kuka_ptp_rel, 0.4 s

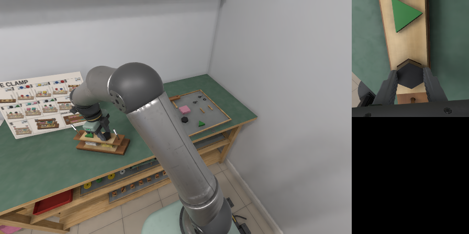R joints -25 30 6 92 -4 58 -26, 511 274 860, 0 0 -100, 86 -52 0, 38. Torso joints 380. Base. Camera 7 118 1393, 64 -28 -72, -39 -92 0

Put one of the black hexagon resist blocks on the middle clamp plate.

PTP_REL {A1 0.00, A2 0.47, A3 -0.02, A4 0.36, A5 -0.07, A6 -0.82, A7 0.04}
GRIP(29.3)
